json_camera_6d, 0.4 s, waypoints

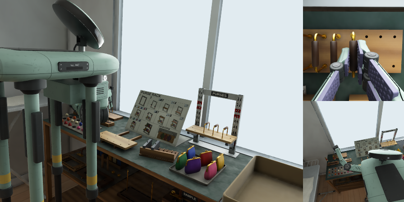R -341 39 1862, 15 86 48, 78 19 -59, 10. Base. Camera 1354, 6 -97 -23
{"arm": {"position": [-0.341, 0.039, 1.862], "rotation": [0.601, -0.466, 0.649, 0.784, 0.187, -0.592], "gripper": 0.010}, "base": [0.000, 0.000, 0.000]}

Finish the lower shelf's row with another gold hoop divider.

{"arm": {"position": [-0.300, -0.070, 1.761], "rotation": [0.601, -0.466, 0.650, 0.784, 0.187, -0.592], "gripper": 0.000}, "base": [0.000, 0.000, 0.000]}
